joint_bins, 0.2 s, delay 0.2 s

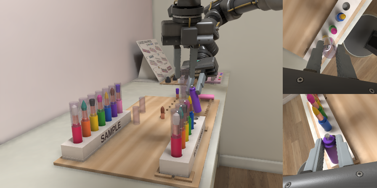R joints 80 56 -112 132 -15 -12 -99, 407 -123 136, 21 78 -60, 91 -37 -17, 22. L joints 110 14 -105 120 -61 7 116, 432 38 219, 4 -20 -98, -99 -17 0, 23. Torso joints 774. Base. Camera 424 650 315, 18 -95 -24, -98 -18 -4

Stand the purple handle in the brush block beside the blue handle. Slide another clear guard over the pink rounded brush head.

118 123 131 120 140 140 103 28 128 128 128 128 128 128 128 45 128 128 128 128
